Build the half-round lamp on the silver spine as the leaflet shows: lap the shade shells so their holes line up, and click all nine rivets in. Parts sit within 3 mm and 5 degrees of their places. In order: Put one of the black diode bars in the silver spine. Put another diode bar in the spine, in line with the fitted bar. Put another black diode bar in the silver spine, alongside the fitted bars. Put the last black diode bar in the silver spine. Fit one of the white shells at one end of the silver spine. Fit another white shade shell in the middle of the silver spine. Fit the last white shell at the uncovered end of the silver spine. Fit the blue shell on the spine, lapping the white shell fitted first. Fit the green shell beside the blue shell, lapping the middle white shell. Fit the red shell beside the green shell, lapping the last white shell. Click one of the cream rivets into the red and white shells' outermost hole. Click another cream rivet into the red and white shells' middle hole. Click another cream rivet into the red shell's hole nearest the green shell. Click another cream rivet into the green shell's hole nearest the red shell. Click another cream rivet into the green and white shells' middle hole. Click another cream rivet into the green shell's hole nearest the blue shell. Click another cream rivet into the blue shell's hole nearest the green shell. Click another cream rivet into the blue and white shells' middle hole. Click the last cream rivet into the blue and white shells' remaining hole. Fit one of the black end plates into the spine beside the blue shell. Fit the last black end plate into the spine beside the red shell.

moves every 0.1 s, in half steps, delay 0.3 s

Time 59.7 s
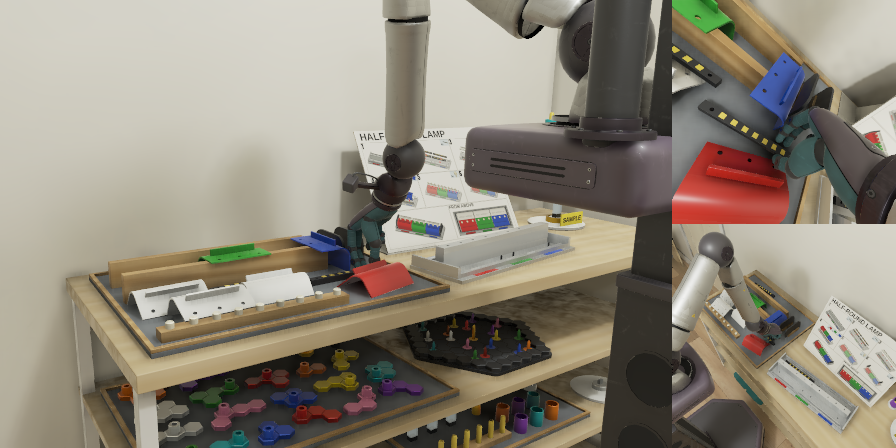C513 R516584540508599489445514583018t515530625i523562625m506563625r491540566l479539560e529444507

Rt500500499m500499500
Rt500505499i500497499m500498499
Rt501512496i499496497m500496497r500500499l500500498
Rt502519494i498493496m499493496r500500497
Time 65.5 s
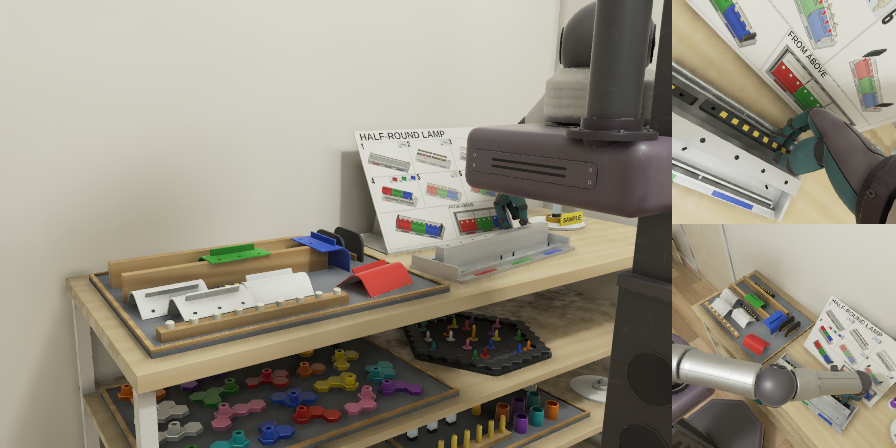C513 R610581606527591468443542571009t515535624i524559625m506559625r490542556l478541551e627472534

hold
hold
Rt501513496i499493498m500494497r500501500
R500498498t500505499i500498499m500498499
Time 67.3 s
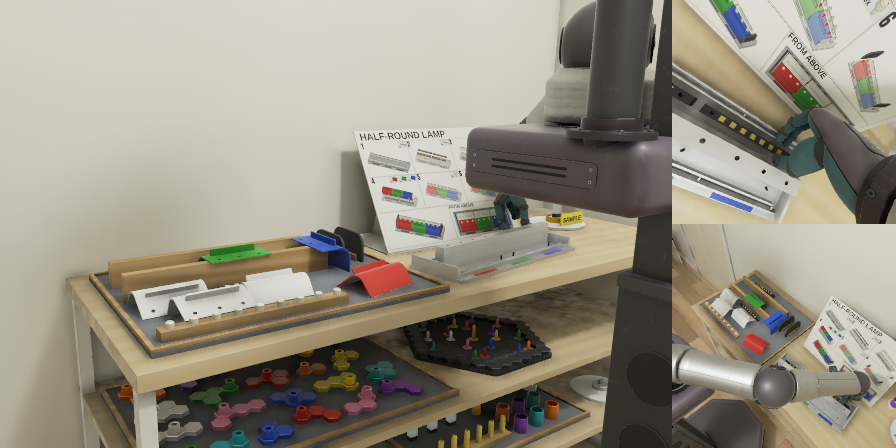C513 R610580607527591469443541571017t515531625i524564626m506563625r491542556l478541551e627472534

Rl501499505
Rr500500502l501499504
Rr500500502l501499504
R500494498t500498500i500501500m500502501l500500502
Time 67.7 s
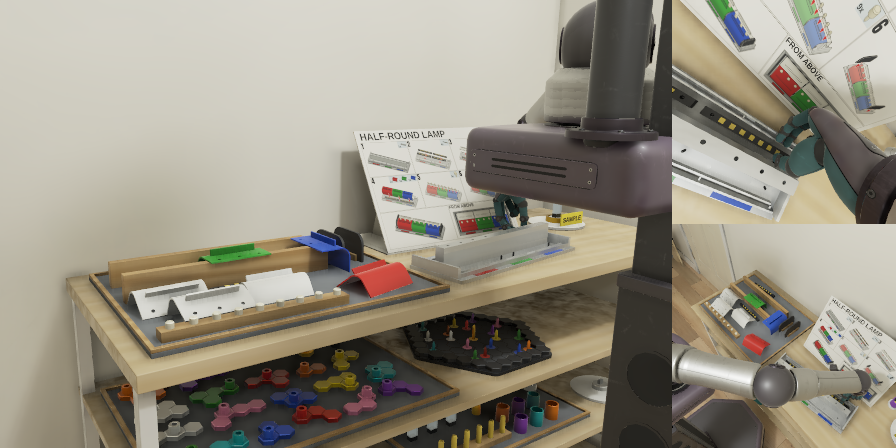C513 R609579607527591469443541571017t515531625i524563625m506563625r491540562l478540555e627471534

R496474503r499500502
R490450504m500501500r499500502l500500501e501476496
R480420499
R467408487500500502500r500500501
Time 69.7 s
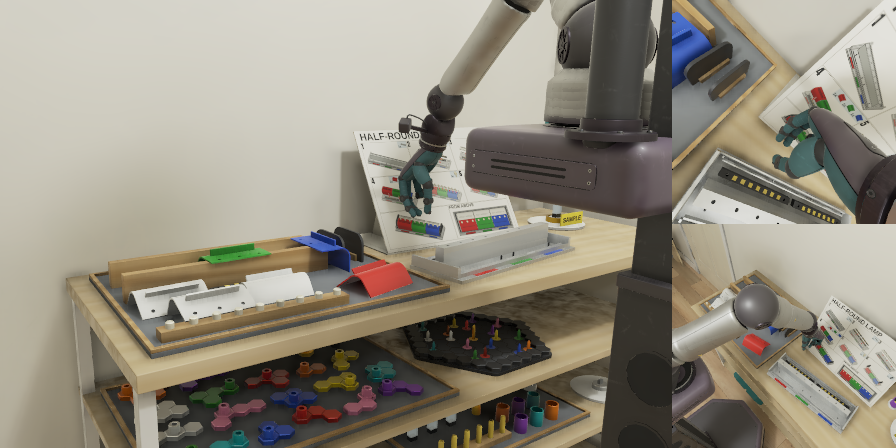C513 R545564578520595476441531574020t515529624i524564626m506564625r490540566l479539560e594438530

R360498452505500505500e379498469
R361498454505500503500e381502465
R361498456505500503500e386508462
R361498458507500505500e390514459
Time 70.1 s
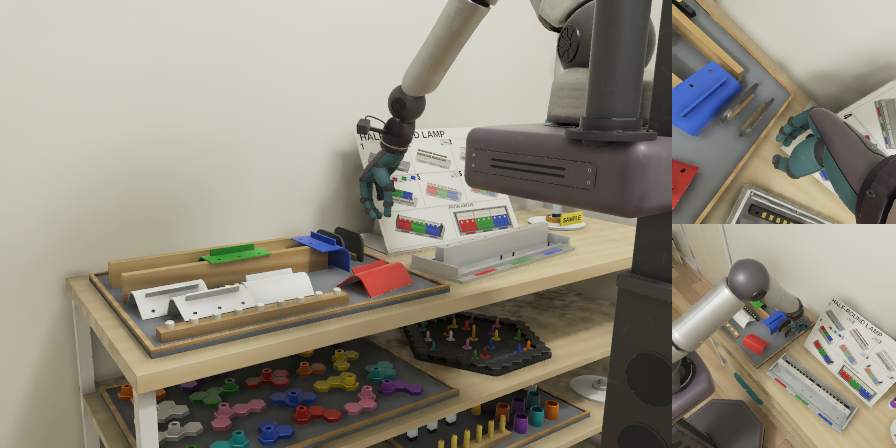C513 R519564569517596479440527575020t515529624i524564626m506564625r490540566l479539560e569436527

R360498460
R360498460507500505500
R360498462505502505500
R358498463505500505500
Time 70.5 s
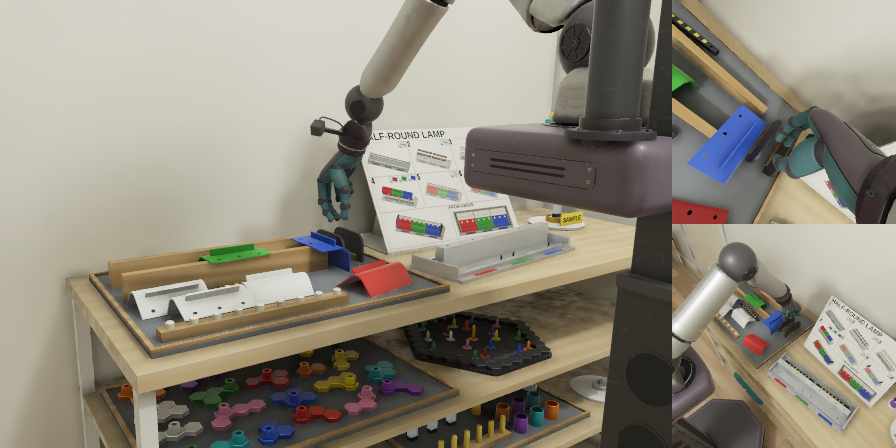C513 R499564564515597481439524576020t515529624i524564626m506564625r490540566l479539560e556436522

R359498467505500505500
R359498469505500505500
R359498471505500505500
R360498473505500505500
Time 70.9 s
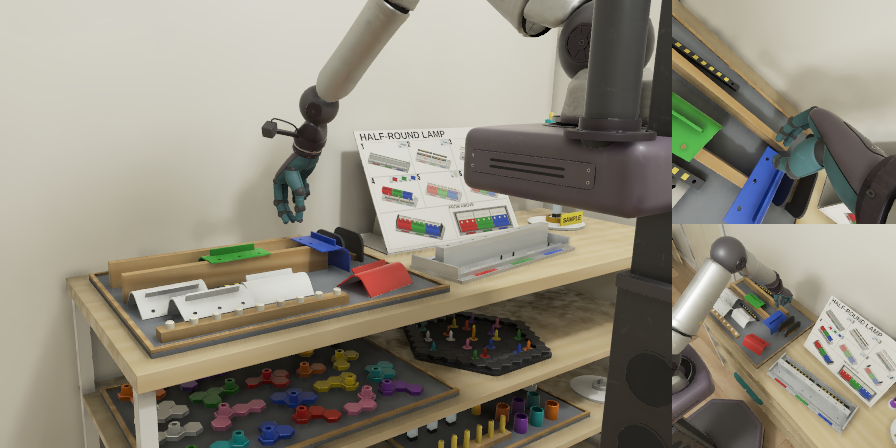C513 R473564558513598484439520577020t515529624i524564626m506564625r490540566l479539560e537443514

R360504475505502505500e433582473
R366514476505502505500e435596474
R391542480505500503500
R420568483505500503500
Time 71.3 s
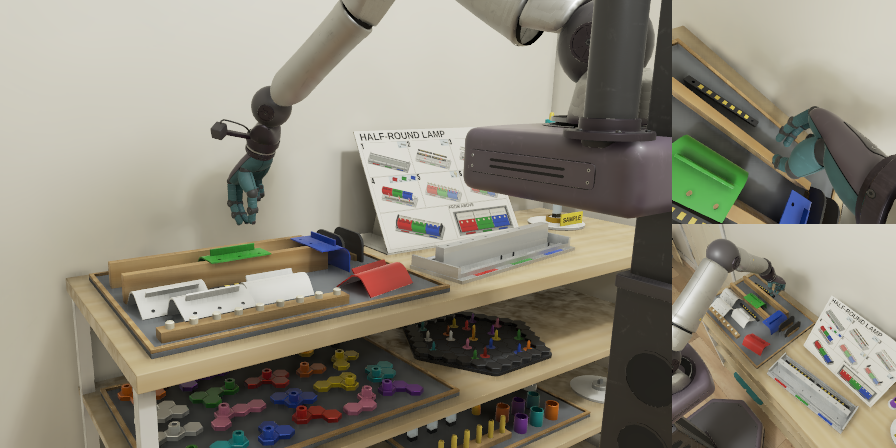C513 R450564554510599487439517577020t515529624i524564626m506564625r490540566l479539560e526453509

R454580489
R479576495
R494552499
hold
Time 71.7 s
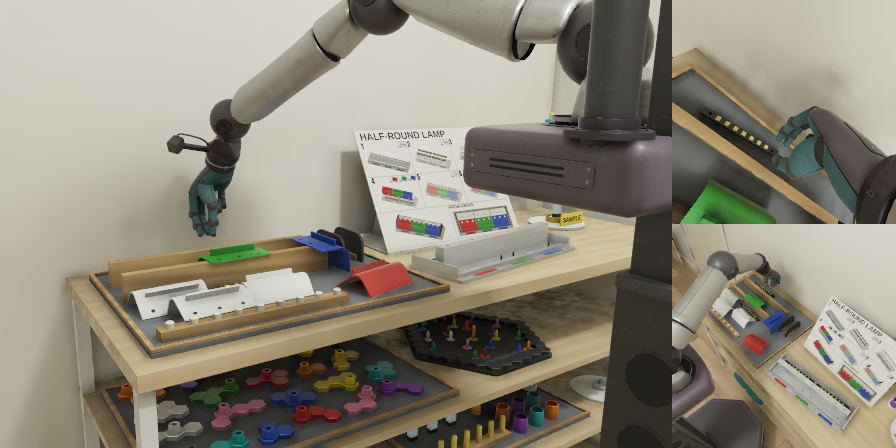C513 R435571551509599489439515578020t515529624i524564626m506564625r490540566l479539560e519466507

hold
hold
hold
hold
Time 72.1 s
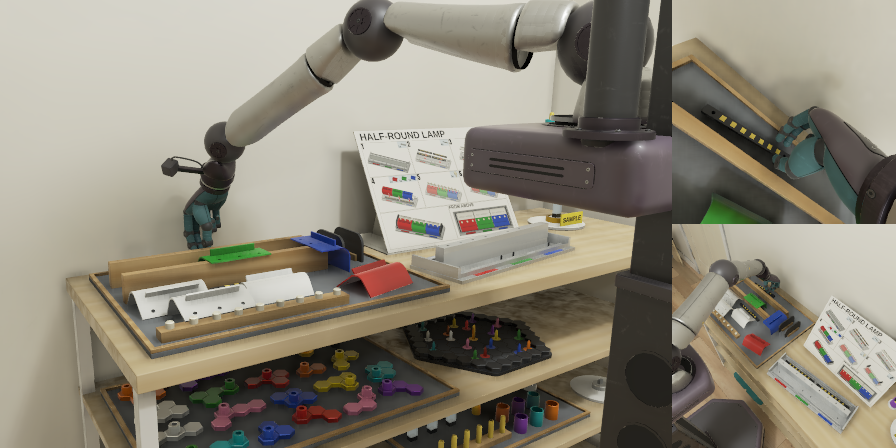C513 R433580551509599489439514578020t515529624i524564626m506564625r490540566l479539560e516476505

hold
R504498499
R506498499
hold
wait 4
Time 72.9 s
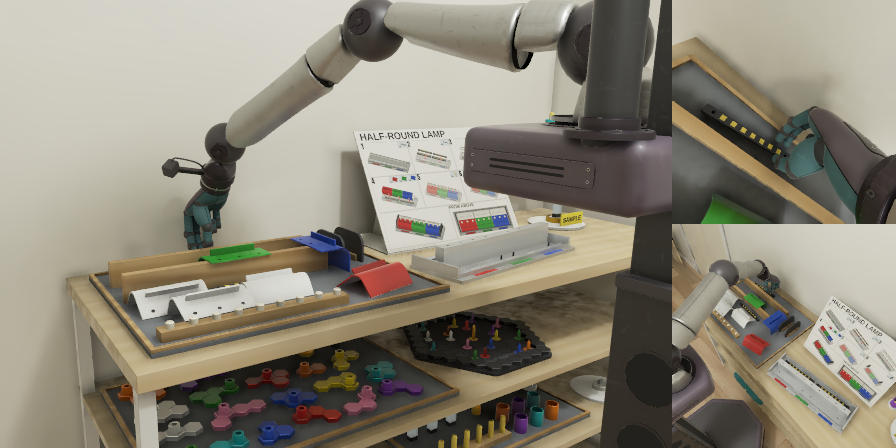C513 R433580551509599489439514578020t515529624i524564626m506564625r490540566l479539560e516476505

hold
R506508497
R505518495
R505526493
R503526495
R504520497
hold
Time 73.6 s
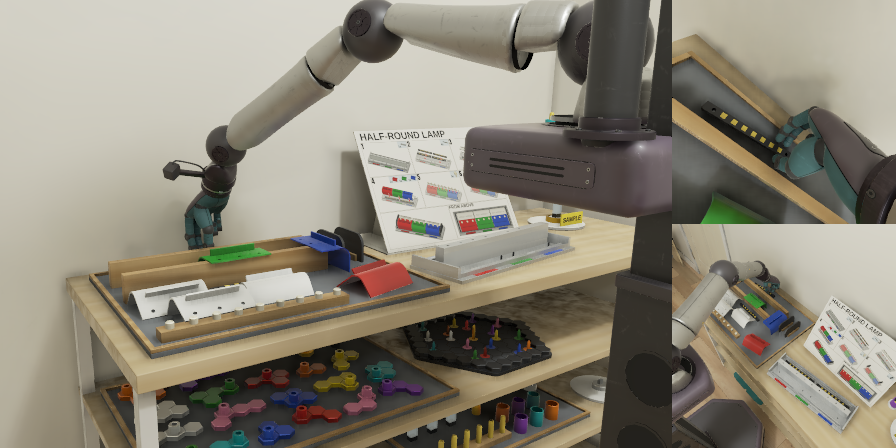C513 R434582550509599489439514578020t515529624i524564626m506564625r490540566l479539560e516477505

hold
hold
Rt500505500i500495500m500495500
hold
Rt500505500i500495500m500495500
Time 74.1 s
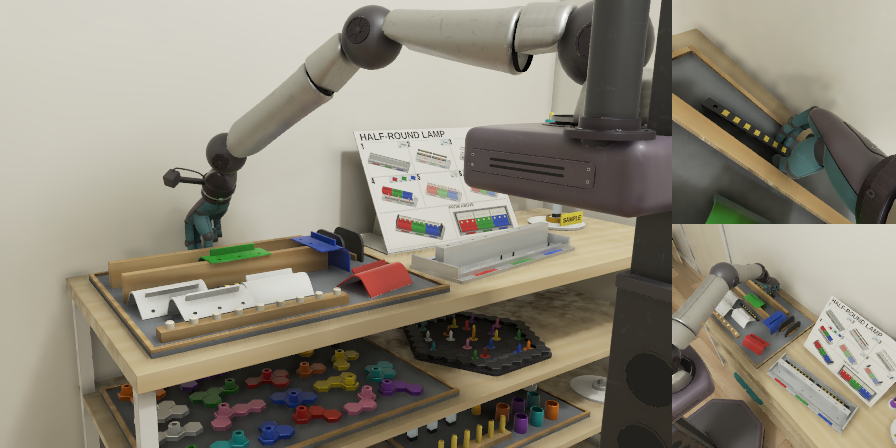C513 R434584550508599489439513578019t515530624i523563625m506564625r490540566l479539560e515479505

Ri500493500m500495500
Rt500500499m500500499
Rt500505499i500497499m500498499
Rt501513496i499495497m500496498r500500498l500500498
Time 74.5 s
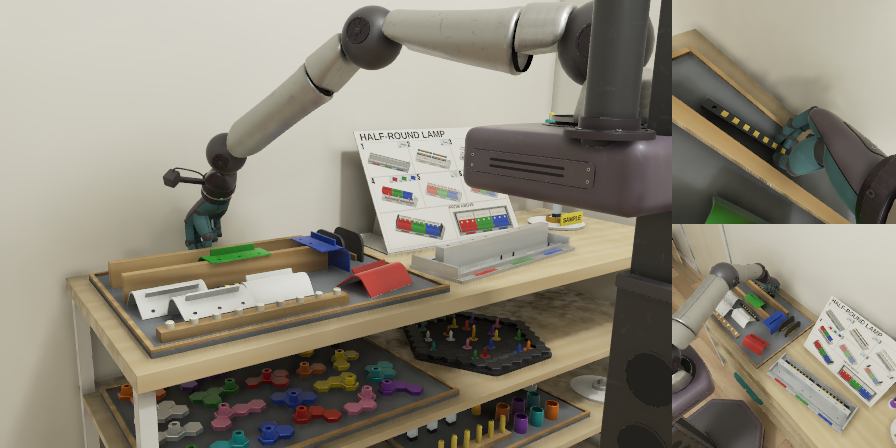C513 R434584551508599490439513578012t515533625i524560626m506560626r490540566l479539560e515479505

Rt502519494i498493496m499493497r500500497l501500497
Rt502519493i498491496m499492496
Rt502518494r500500497l501501497
Rm500492497r500500497
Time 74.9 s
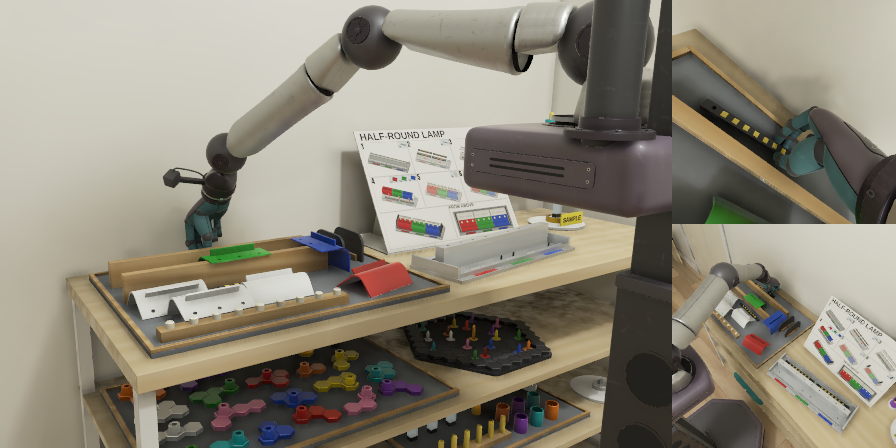C513 R434584550508599490439513578010t515534624i524559626m507559625r490540565l479539559e515479505

Rl500500498
Rr500500497l500500498
hold
Rr500501497l500501498
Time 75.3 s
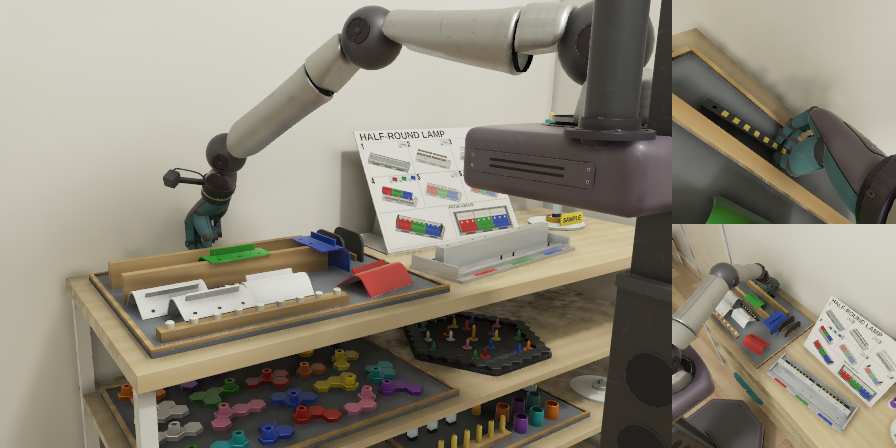C513 R434585550508599489439513578009t515535624i524559625m506559625r490540561l479540555e515479505

R506496497
R506476497
R506448499r500501499l500501498
R508408501500504500500
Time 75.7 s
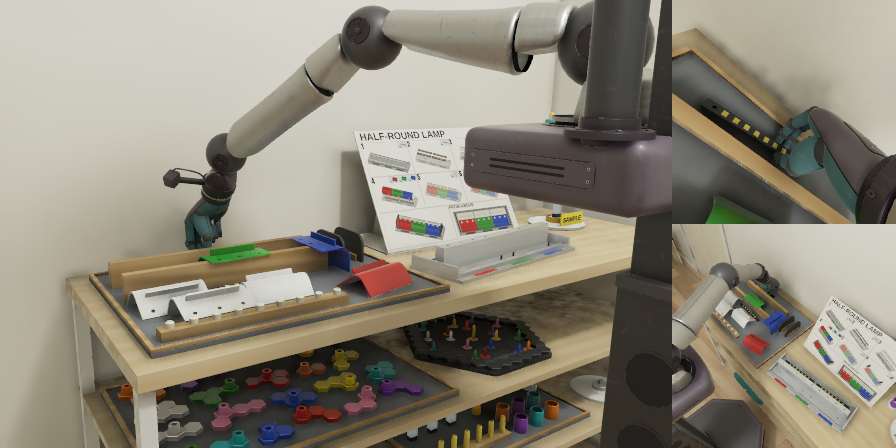C513 R434585550508599489439514578009t515535624i524559625m506559625r490541558l478541553e515479505

R518386501498510500500
R544392499496528499500r499501499
R573414498494546499500
R595446498491562497500e518410477
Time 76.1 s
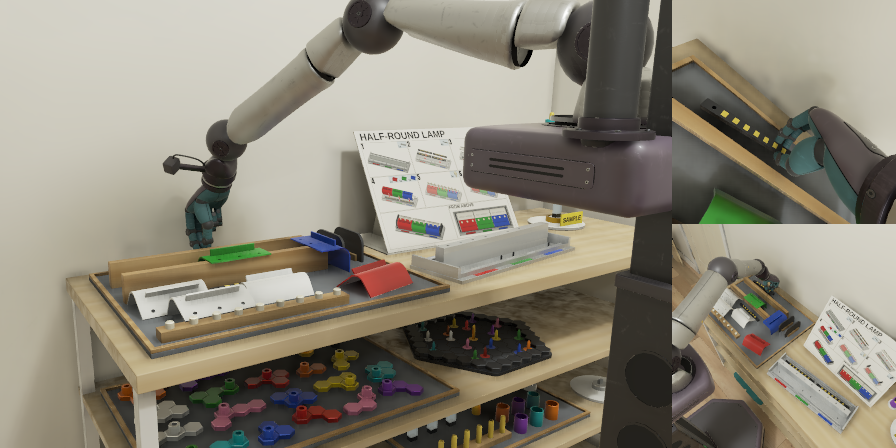C513 R434576550509599489440514579009t515535624i524559625m506559625r490542557l478541551e516473505

R608470500491568497500
R611488500491572497500
R613496499491572497500
R613498497491572497500
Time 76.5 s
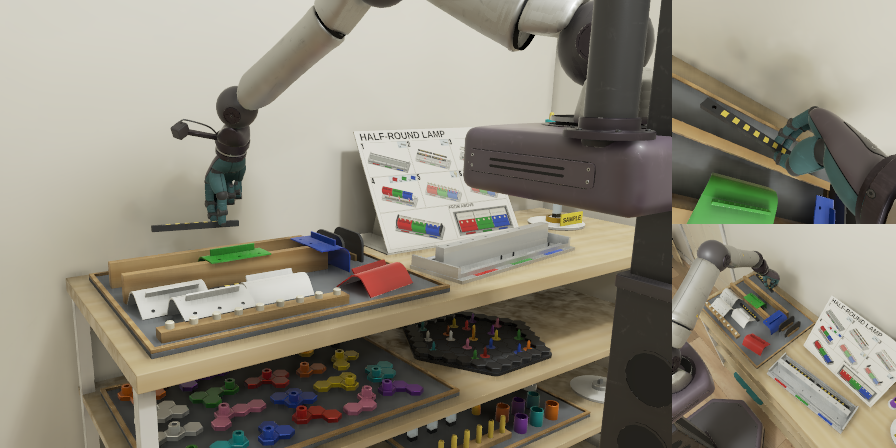C513 R447563550505598483465518592009t515535624i524559625m506559625r489542556l478542551e520453501

R613498499490572500500
R613498499490572500500
R615498499492572501500
R615498497492572503500
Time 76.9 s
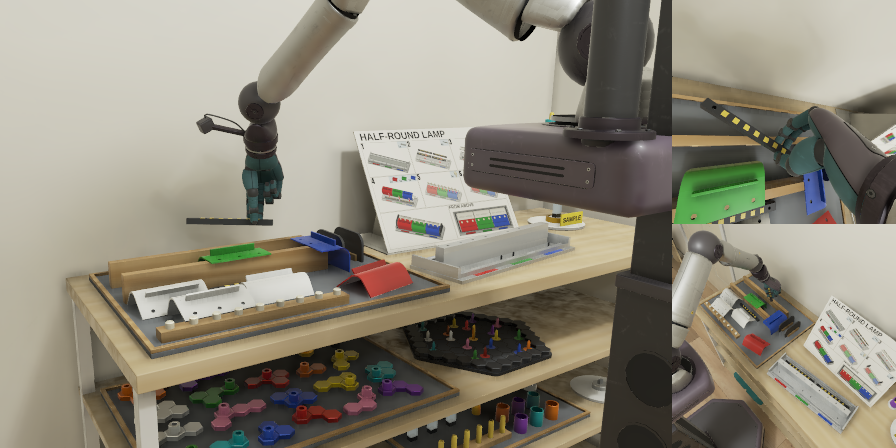C513 R465562549497597478504523597009t515535624i524559625m506559625r489542556l478542551e521445497

R615498497492572503500
R613498497492572503500
R613498497492572503500e531472513
R615498495493572505500t503517494m499491496r500501500e533472515
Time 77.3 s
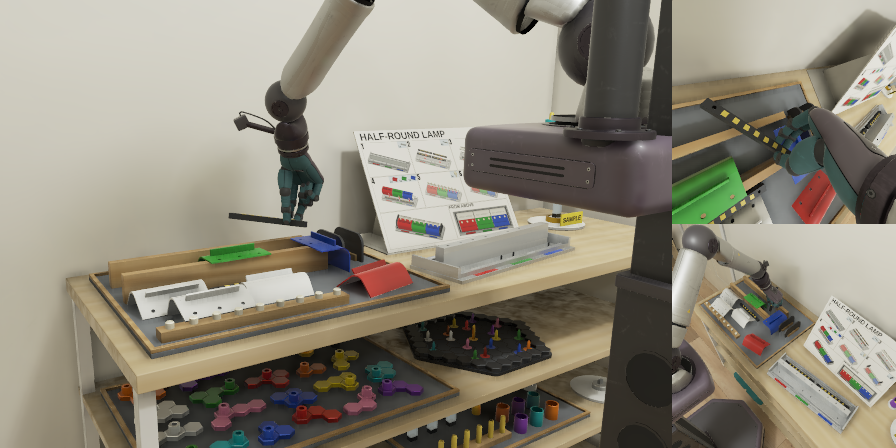C513 R480562549488596476537527589009t515535624i524559625m506559625r489542556l478542551e523440496

R615498495493572505500
R614498493493572507500
R612498494495572507500
R612500494497572509500
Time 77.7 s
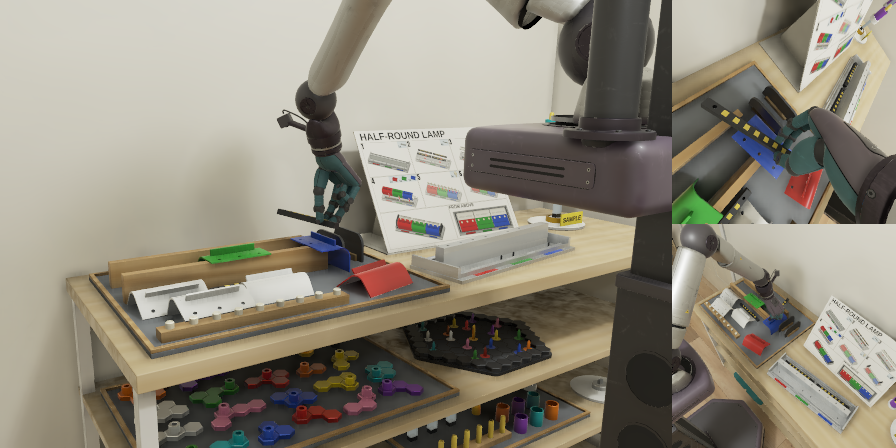C513 R498562549476595480568531566009t515535624i524559625m506558625r490543556l478542551e528435497

R612500494497570509500
R612500494497570509500
R612498494497572509500
R612498492499572508500
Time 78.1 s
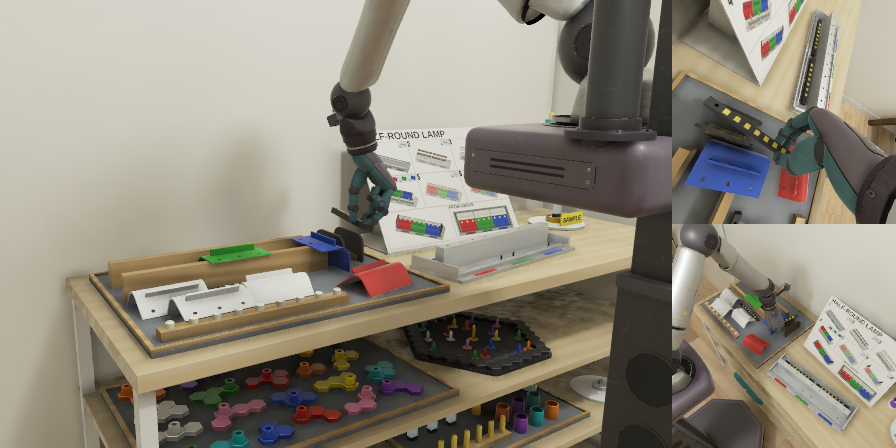C513 R517562548464593491588537529009t515534624i524559625m506558625r490543556l478542551e535430500

R612498492499572508500
R610500492501572508500
R610500492503572508500e551484526
R610500492503572508500
